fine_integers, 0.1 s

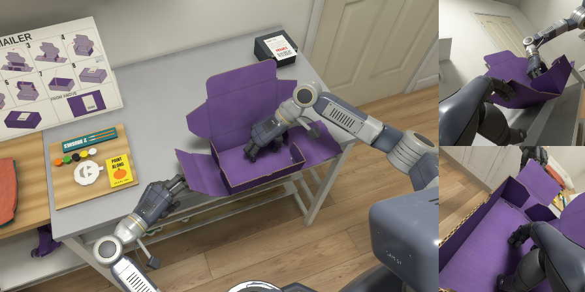R 535 -34 817, 0 1 -100, -2 100 1, 57, tips 16 10 124, 24 83 125, 6 81 125, -10 41 64, -22 39 59. L 473 243 856, 41 -65 -64, -34 55 -77, 57, tips 15 -11 124, 24 -83 125, 6 -83 125, -10 -40 66, -21 -39 59. Base. Camera 36 271 1715, 53 -17 -83, -34 -94 -2
53489,-3365,81679,-275,31393,100,5707,1616,974,12379,2379,8307,12522,641,8055,12474,-994,4072,6440,-2163,3916,5855,47275,24289,85584,-7261,25511,-11866,5717,1507,-1060,12445,2366,-8251,12547,602,-8303,12541,-998,-4013,6638,-2098,-3909,5932,0,0,0

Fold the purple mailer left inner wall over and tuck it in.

53542,-3552,80338,-289,31419,-73,5640,1460,1118,12399,2405,8191,12483,662,8257,12534,-979,4073,6380,-2125,3913,5822,48749,22158,88822,-5234,27779,-10400,5744,1521,-1063,12440,2366,-8351,12547,687,-8333,12541,-1004,-4021,6656,-2149,-3902,5896,12,2,-1
